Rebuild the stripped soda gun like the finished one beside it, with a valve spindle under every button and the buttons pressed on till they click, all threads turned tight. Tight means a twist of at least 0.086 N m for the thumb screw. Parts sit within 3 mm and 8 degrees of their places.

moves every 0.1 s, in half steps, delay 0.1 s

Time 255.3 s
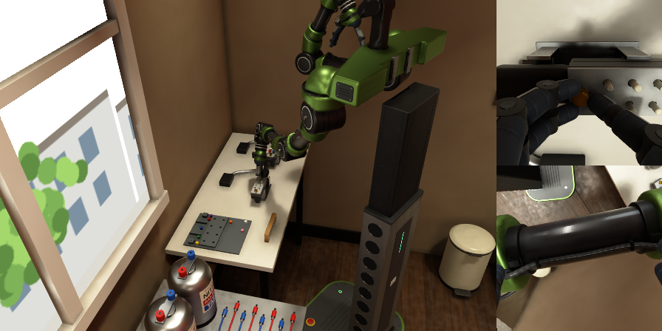C535 R595661677500600500429500571126t500425646i512574647m488574647e561686706 L501828692500600503468503405006t500516646i512492647m488493647e535748628

L501500498500502500500t500491496i500508496
L502500500500546500500t500490496i500508496m500507497
L504498499502592500500t500492497i500507497m500505498
L503498497502624500500
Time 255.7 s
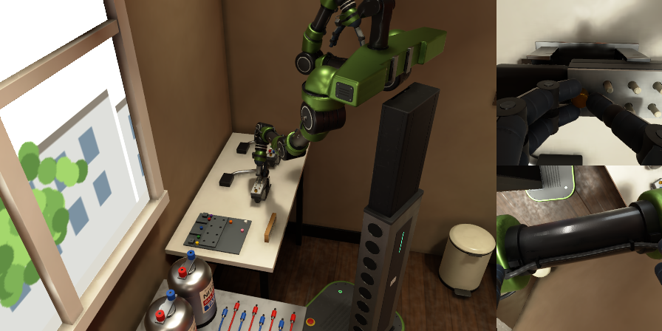C535 R594661677500600500429500571126t500425646i512574647m488574647e561685706 L501828692501600502460502408004t500515645i512493646m488494646e535747628

L503498497500640500500t500489496i500508497m500505498
L503498495500646502500t500488495i500509496m500506497
L503498495500646502500t500487494
L503498495500636502500
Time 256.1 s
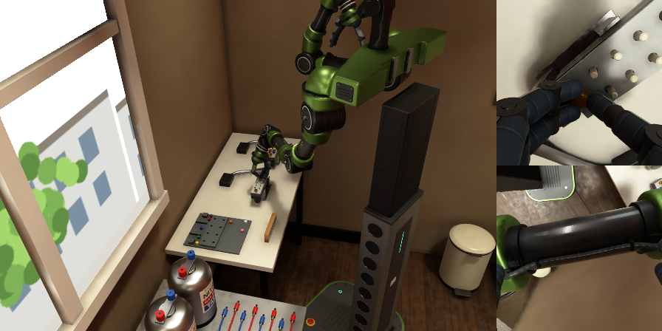C535 R594660677500600500429500571126t500425646i512574647m488574647e561686706 L501828692504600501408504462003t500514645i512495646m488495646e541756617

L503498495501620504500t500488495
L501498496501584504500
hold
hold
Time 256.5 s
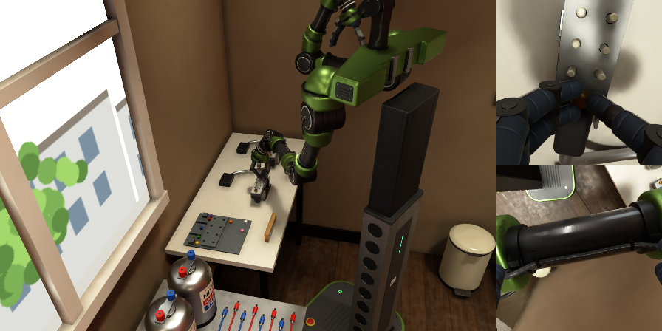C535 R594661677500600499429501571126t500425646i512574647m488574647e561686707 L501828691503600499402503519002t500514645i512495646m488495645e544763606

hold
hold
hold
L501496498t500494498i500504499m500503499
L500494498500494500500t500501500i500501500m500501500
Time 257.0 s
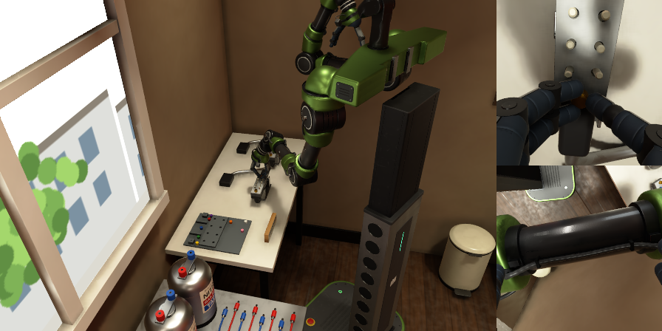C535 R595661677500600500429500571126t500425646i512574647m488574647e561686707 L501828691502600499404502527003t500514645i512495646m488495646e544764605

L500494498500464500500t500502500i500499500m500499500
L499494496500428500500t500503500i500497500m500497500
L500494498500394500500
L500494498500372500500
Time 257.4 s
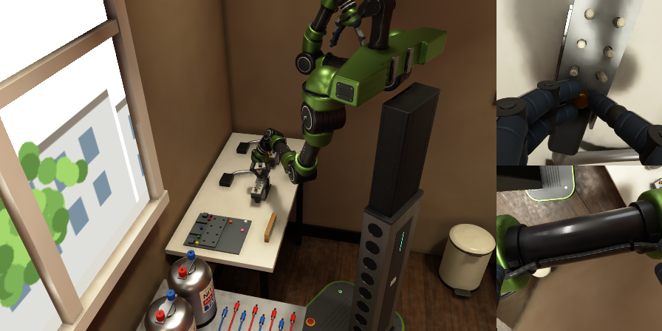C535 R595660677500600500429500571126t500425646i512574647m488574647e561686706 L501828691503600500400503503008t500517645i512493646m488491646e543762607

L500496498500360500500t500499500m500499499
L500500498499356502500t500497500i500504500m500503500
L500500498499356502500m500504501
L499500496498364500500t500502501i500504500m500503501
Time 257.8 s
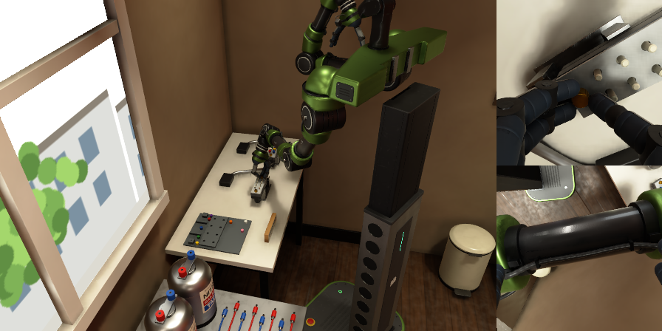C535 R595661677500600500429500571126t500425646i512574647m488574647e561686706 L501828692503600503428504431007t500516645i512493647m488491646e540755619

L499500494498402500500t500501500i500501500
L499500496t500495498i500503498m500502498
Lt500489496i500507496m500507496
L500498498500502500500t500487495i500510495m500510495
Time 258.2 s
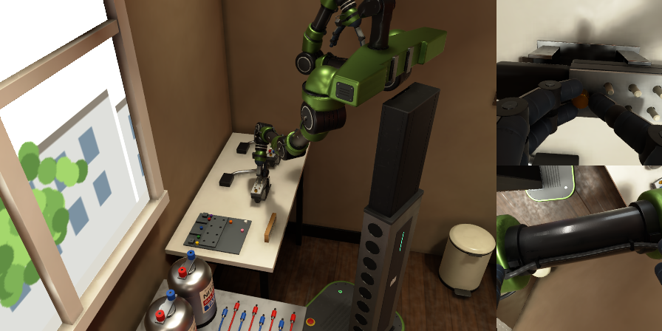C535 R595661677500600500429500571126t500425646i512574647m488574647e561686706 L501828692501600503471503404005t500516645i512494646m488492647e534747628

L501498498500546500500
L502498500502590500500
L501498498500624500500
L501496498500640500500
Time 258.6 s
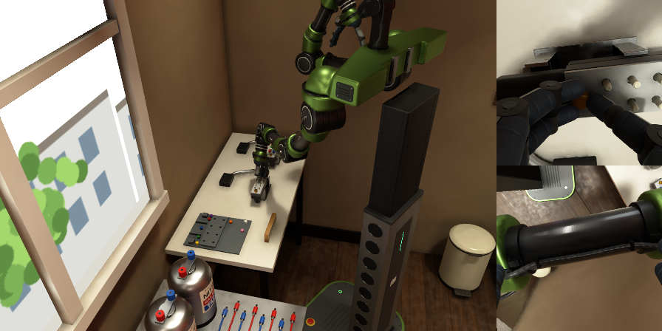C535 R595660677500600500429500571126t500425646i512574647m488574647e561685706 L501829692502600503453503412003t500515644i512496646m488494646e536749626

L501498498500644502500
L501498496500644502500
L501496496501636504500
L501496496501620504500
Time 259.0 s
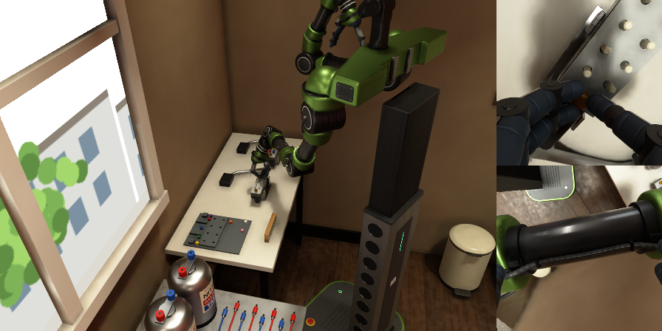C535 R594660677500600500429500571126t500425646i512574647m488574647e561686706 L502829691504600500402504481003t500515644i512496646m488494646e542759614

L501496498502582501500
L501496498502546501500
hold
hold
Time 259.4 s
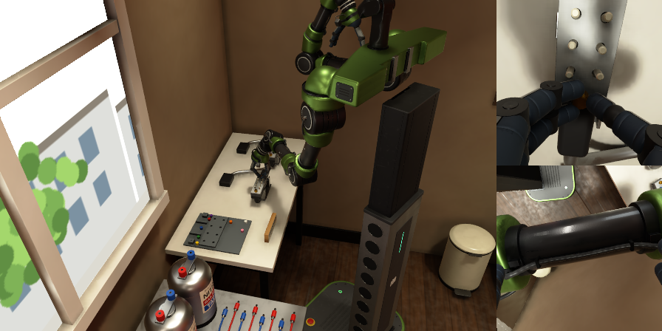C535 R594660677500600500429500571126t500425646i512574647m488574647e561686707 L501828691503600499403503526003t500515644i512496645m488494646e544763605

Lt500493497i500505498m500506497
hold
Lt500496499i500503499m500503499
L500496498500498500500t500499500i500501500m500501500
L500494498500478500500t500501500i500499500m500499500
L500494498500444500500t500502500i500497500m500497500
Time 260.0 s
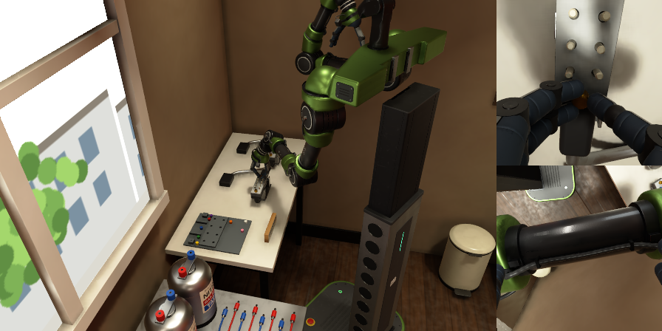C535 R595660677500600500429500571126t500425646i512574647m488574647e561686706 L502828691502600499404502527005t500516645i512495646m488493646e544764604

L500494498500408500500t500503499
L500494498500382500500
L500498498498366500500t500499500
L500500500498360500500t500497500
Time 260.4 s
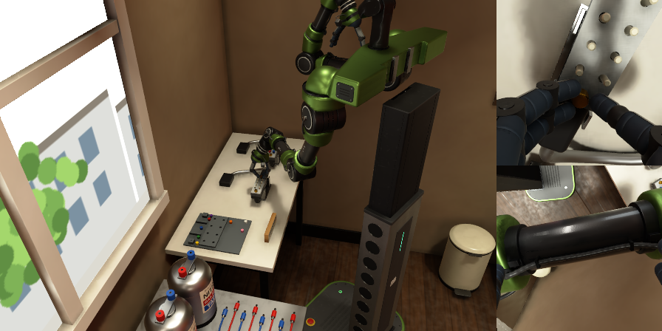C535 R595660677500600500429500571126t500425646i512574647m488574647e561686706 L501828691503600501401503485010t500518644i512493646m488490647e543760611

L500500498498356500500t500498501i500504500m500505500
L499500496498356500500t500498501i500499500
L500500494498380500500t500503501m500505500
L499500494498424500500t500499500i500501500m500501499
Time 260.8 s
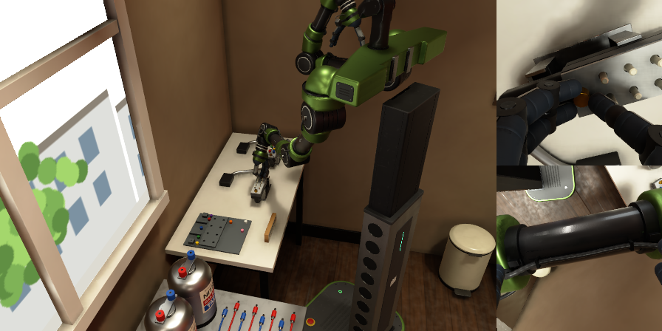C535 R595661677500600500429500571126t500425646i512574647m488574647e561686706 L501828692502600503435504424007t500516645i512493646m488492647e537751624

L500498498t500493497i500506498m500504497
L500498498498490500500t500491496i500508497m500506496
L501498498500524500500
L501496498500570500500t500493498m500507498
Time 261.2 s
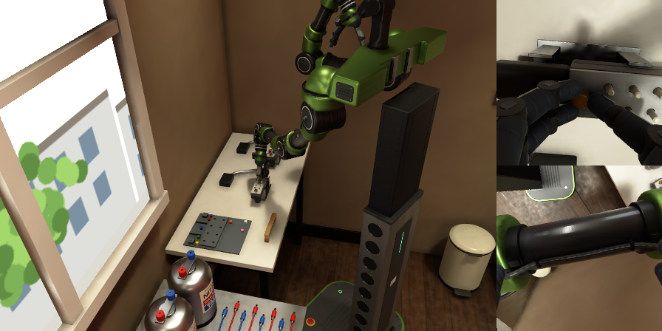C535 R595661677500600500429500571126t500425646i512574647m488574647e561685706 L501829692501600502473503404005t500515644i512494646m488493646e534746629

L501496498502610500500m500506498
L501496498500632502500
L501496496500642502500m500504498
L501498496500644502500t500491497i500506498m500505498
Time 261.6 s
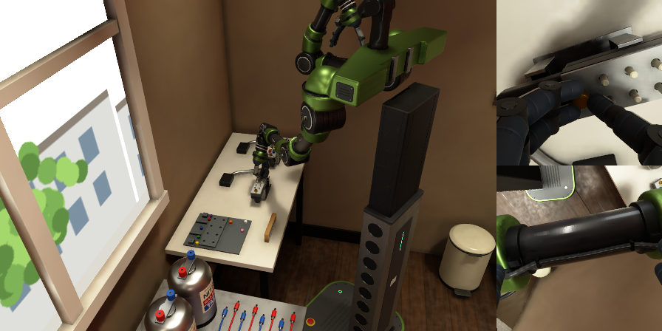C535 R595660677500600500429500571126t500425646i512574647m488574647e561685706 L502829692503600502430504429003t500515645i512495646m488495646e538753622

L501498496500640502500t500492497
L501496496500630502500t500493497m500504498
L501496496500602502500t500492497i500507497m500505498
L501496496500562502500t500490496i500508496m500506497
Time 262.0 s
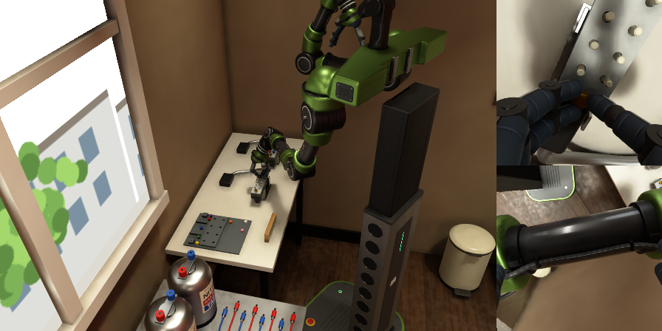C535 R594660677500600500429500571126t500425646i512574647m488574647e561686707 L502829691504600500400504500003t500515645i512494646m488495646e543761609

Lt500489495i500510495m500507496
Lm500506497
Li500511495
Lt500489496m500506497
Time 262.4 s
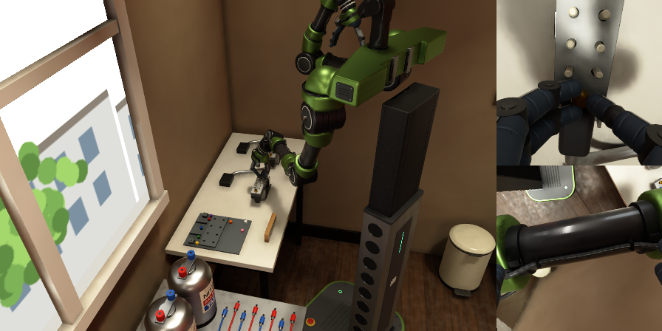C535 R595661677500600500429500571126t500425646i512574647m488574647e561686707 L501828692502600499404503527002t500514644i512494646m488496645e544763605

Lt500492497i500509496m500505498
L501496496t500497499i500503499m500502499
L499494496500492500500t500501500i500499500m500499500
L499494496500462500500t500502500i500498500m500498500
L499494496500426500500t500503500i500497500m500497500
L501494496500392500500
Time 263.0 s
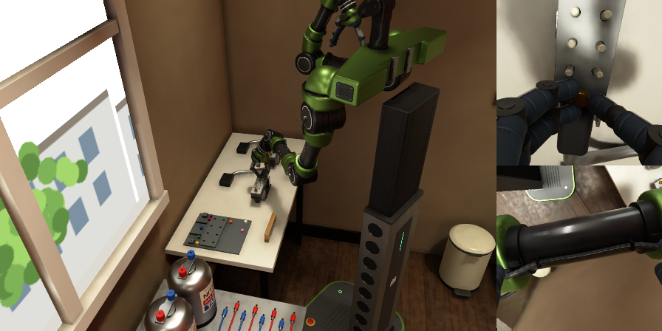C535 R595661677500600500429500571126t500425646i512574647m488574647e561685707 L501828692503600499402503521006t500516644i512492647m488494646e544763606

L499496496500372500500t500501500
L500498498500362500500t500498500
L500500498499358502500t500498501i500504500m500499500
L500500498498356500500t500497501i500505500
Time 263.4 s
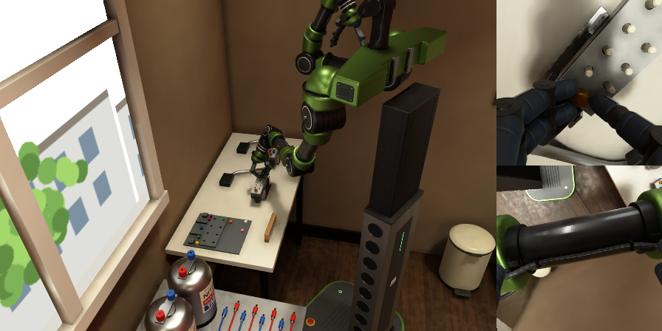C535 R595660677500600500429500571126t500425646i512574647m488574647e561686706 L502828691503600502410504457010t500518644i512490647m488491646e541757616

L499500496498362500500t500502501i500505500
L500500494498402500500t500498499i500502498m500502499
L501500496498446500500t500493497i500504497m500506498
L500498498t500488494i500508495m500510496
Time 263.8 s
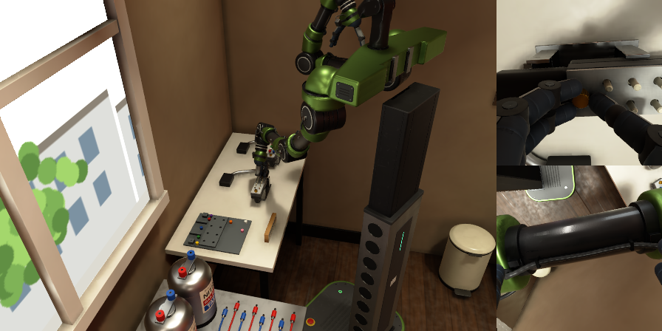C535 R595661677500600500429500571126t500425646i512574647m488574647e561686706 L501828692501600503464503407007t500517645i512494647m488491646e535748627

L500498498500504500500t500491496i500506497m500508497
L500496500500546500500t500494498i500505498m500506498
L502496500500592500500
L501496498500624500500i500504499
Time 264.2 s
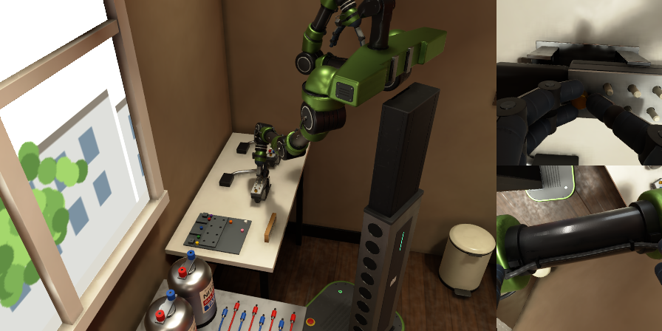C535 R595661677500600500429500571126t500425646i512574647m488574647e561685706 L501829692501600502466503406004t500515644i512495645m488493646e535747628

L501498498500640500500t500492497i500505498m500505498
L501498496500644502500t500490496i500507497
L503498495500644502500t500489496i500509496m500504498
L503498495500636502500i500509496m500505498
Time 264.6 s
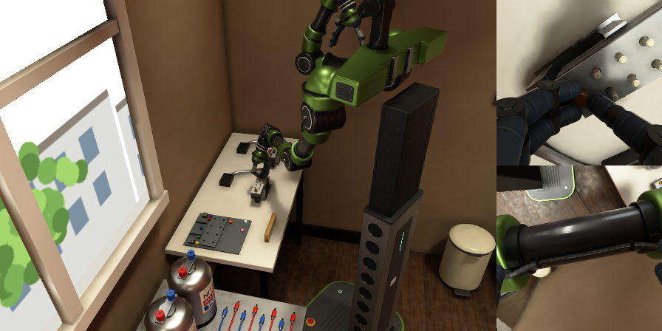C535 R594660677500600500429500571126t500425646i512574647m488574647e561686706 L501829692504600501412504453003t500515644i512494646m488496645e540756618

L503498495500620502500
L502498493501584504500i500510495m500502499
hold
hold
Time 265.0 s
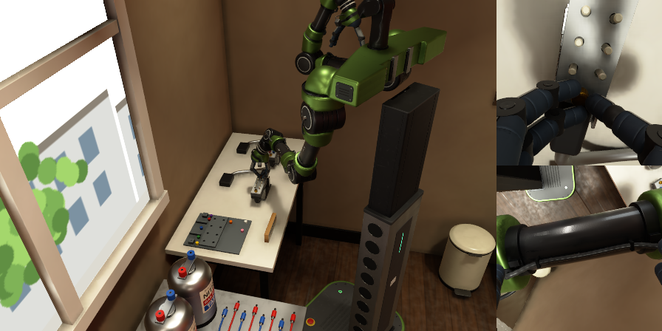C535 R594661677500600500429501571126t500425646i512574647m488574647e561686707 L501828692503600499402503519000t500514644i512493646m488501643e544763607

L503500495
hold
hold
L501492496t500495498i500506498
L501482496500496498500t500501500i500501500
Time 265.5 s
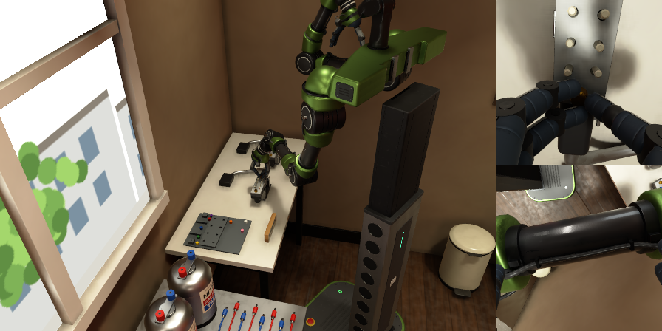C535 R595661677500600500429500571126t500425646i512574647m488574647e561686707 L501828692502600499404502526000t500513644i512493646m488501642e544764605

L501478496500484498500t500502500i500499500m500498500
L501478496500466498500t500504501i500497500m500497500
L501488496502438500500t500504501i500491500m500489502
L500496498500412500500t500502501m500487503
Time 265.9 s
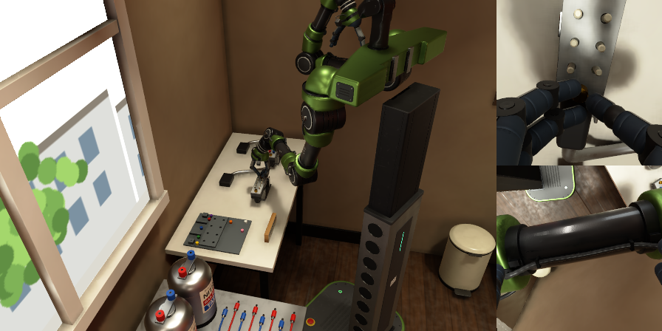C535 R595660677500600500429500571126t500425646i512574647m488574647e561686706 L501825691502600499402503519002t500515644i512492646m488500643e544763606

L500502500500388500500t500500501m500488503
L500502500500372500500t500500501
L500502498498362500500m500496501
L500500498499362502500
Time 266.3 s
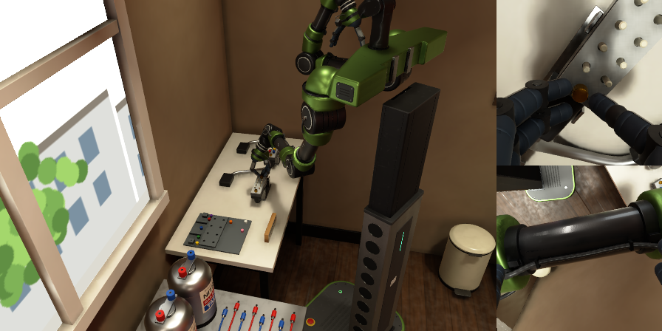C535 R595661677500600500429500571126t500425646i512574647m488574647e561686706 L501826691503600502407504463014t500517645i512485646m488487646e541758615

L501506496499386502500m500498501
L502512493499418502500t500496500i500503500m500503501
L502512493498454500500t500495500i500504500
L501510496t500495500m500505500
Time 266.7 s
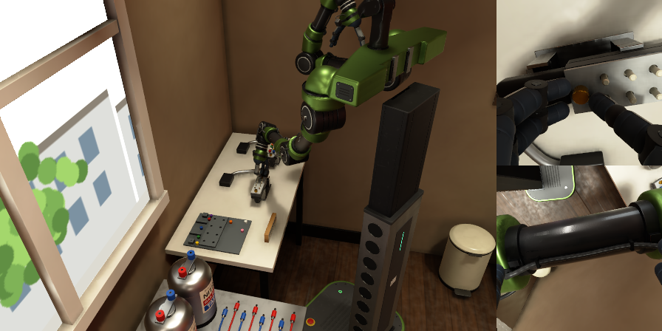C535 R595661677500600500429500571126t500425646i512574647m488574647e561686706 L502827691501600503451503413014t500516645i512485646m488485647e537750625

Lt500501500i500504500m500506500
Lt500501500i500504501m500506500
L502500500i500504500m500500499
L502500500500508500500i500505500m500499499
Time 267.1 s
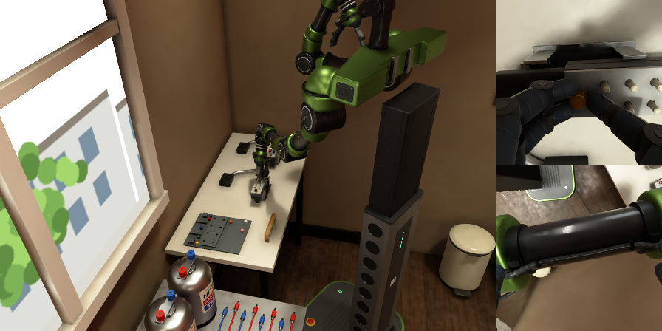C535 R595660677500600500429500571126t500425646i512574647m488574647e561686706 L501828691501600502460502409008t500515646i512489647m488490647e536748627

L501500498502546500500t500498499i500501499m500503499
L501500498502590500500t500492497i500504498m500508498
L501502496502626500500t500486494i500508496m500513496
L501502496500640500500t500483492i500511495m500514494
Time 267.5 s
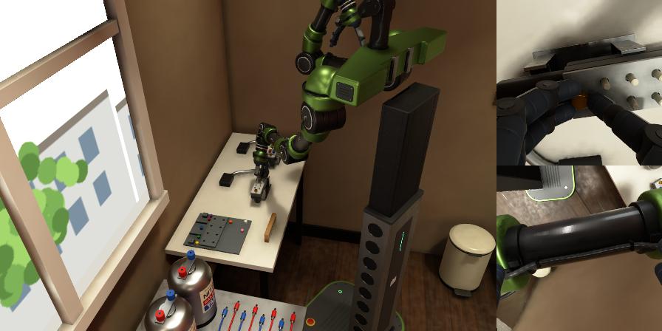C535 R595661677500600500429500571126t500425646i512574647m488574647e561686706 L502828691502600502442503419006t500515645i512493646m488491647e537751624

L499502496500646502500i500508497
L499500496500644502500t500484493i500505498
L501500496500622502500i500507497
L502500493501594504500
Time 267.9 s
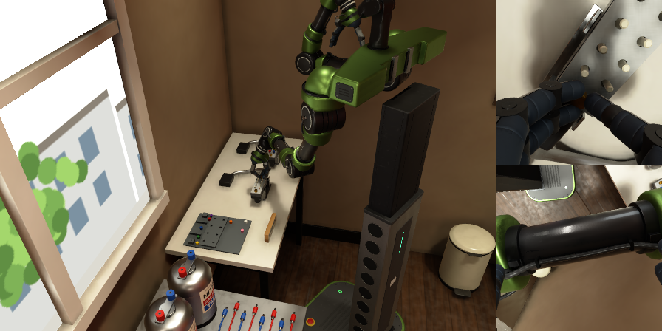C535 R594661677500600500429500571126t500425646i512574647m488574647e561686707 L501829691504600501401504484001t500513644i512495645m488495646e542760612

L502500493501558504500
L502500493500530502500
hold
Li500512495m500506497
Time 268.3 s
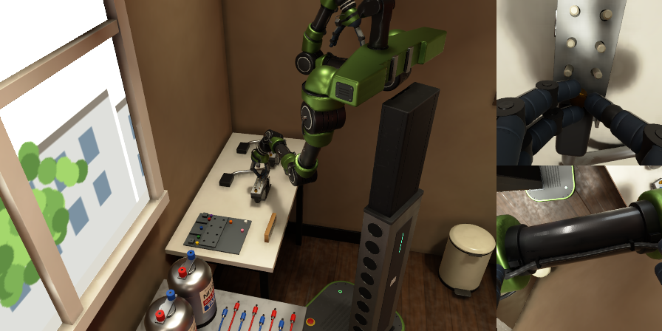C535 R595661677500600499429500571126t500425646i512574647m488574647e561685707 L501829692503600500403503524001t500513644i512493646m488498645e544763605

hold
hold
L500488494500500500500t500492497i500506497m500503498
L501478496500496500500t500501500i500500501m500501500
